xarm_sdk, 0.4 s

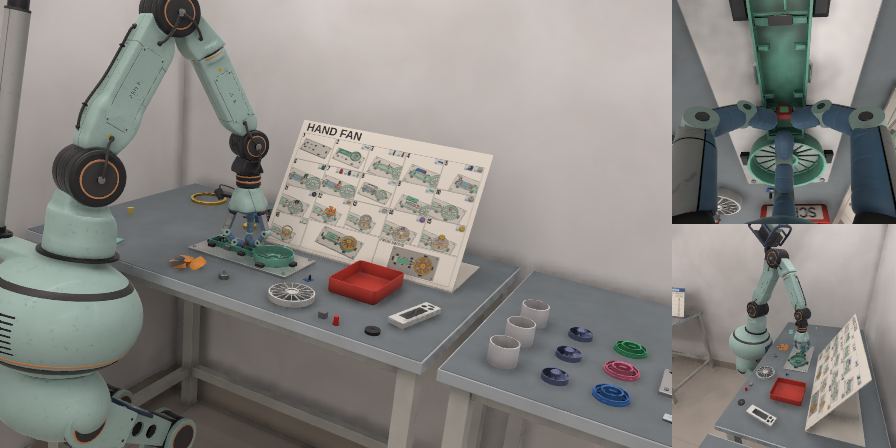R 313 -158 26, 0 -5 -100, 85 -53 3, 15, tips 0 -16 132, 14 8 133, -12 7 131. Base. Camera -1092 -1137 646, 84 44 -30, 49 -87 9
arm.set_servo_cartesian([312.7, -157.8, 26.1, 178.5, 2.5, 57.7])
arm.set_gripper_position(89)
arm.move_thumb(0.0, -15.8, 132.2)
arm.move_index(14.3, 7.8, 132.6)
arm.move_middle(-12.3, 7.4, 131.5)
base.move(0.0, 0.0, 0.0)

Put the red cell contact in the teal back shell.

arm.set_servo_cartesian([312.7, -157.8, 24.1, 178.5, 2.4, 57.8])
arm.set_gripper_position(72)
arm.move_thumb(0.0, -13.8, 131.1)
arm.move_index(12.7, 5.3, 131.2)
arm.move_middle(-12.4, 7.5, 131.4)
base.move(0.1, 0.1, 0.0)
